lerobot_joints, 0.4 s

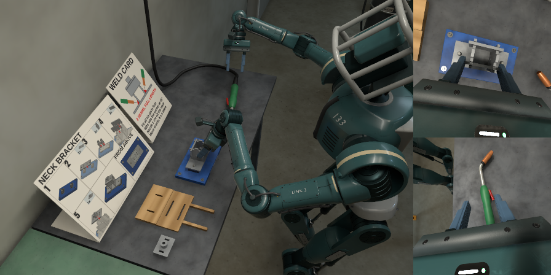R joints 49 65 -25 71 -79 109 -85, 450 -446 171, 1 56 -83, 100 -1 1, 50. L joints 65 7 -70 88 -142 88 58, 535 -52 89, 48 -11 -87, -21 -98 1, 65. Torso joints 409. Base. Camera 386 867 1117, 10 -68 -72, -99 -12 -2
{"right_j1.pos": 48.6, "right_j2.pos": 65.4, "right_j3.pos": -25.0, "right_j4.pos": 71.3, "right_j5.pos": -78.7, "right_j6.pos": 108.7, "right_j7.pos": -85.4, "right_grip.pos": 45, "left_j1.pos": 64.6, "left_j2.pos": 6.7, "left_j3.pos": -70.3, "left_j4.pos": 87.6, "left_j5.pos": -142.0, "left_j6.pos": 88.3, "left_j7.pos": 58.2, "left_grip.pos": 60, "t1.pos": 408.5, "forward.pos": 0.0, "left.pos": 0.0, "turn_left.pos": 0.0}

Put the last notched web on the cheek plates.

{"right_j1.pos": 48.6, "right_j2.pos": 65.4, "right_j3.pos": -25.0, "right_j4.pos": 71.3, "right_j5.pos": -78.7, "right_j6.pos": 108.7, "right_j7.pos": -85.4, "right_grip.pos": 45, "left_j1.pos": 64.7, "left_j2.pos": 6.7, "left_j3.pos": -70.3, "left_j4.pos": 87.6, "left_j5.pos": -142.0, "left_j6.pos": 88.3, "left_j7.pos": 58.2, "left_grip.pos": 72, "t1.pos": 408.6, "forward.pos": 0.0, "left.pos": -0.1, "turn_left.pos": 0.0}
